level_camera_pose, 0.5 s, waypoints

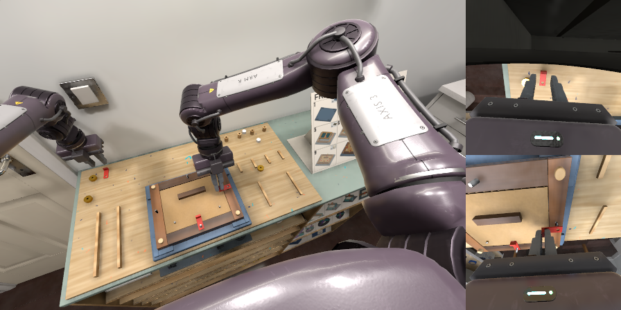R -43 541 305, 13 93 -34, 93 0 36, 5. L -480 560 413, -5 99 14, 95 0 31, 28. Base. Camera 632, 0 78 62, 100 0 0
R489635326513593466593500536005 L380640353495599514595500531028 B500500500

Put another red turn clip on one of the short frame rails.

R489637327513593466593500536000
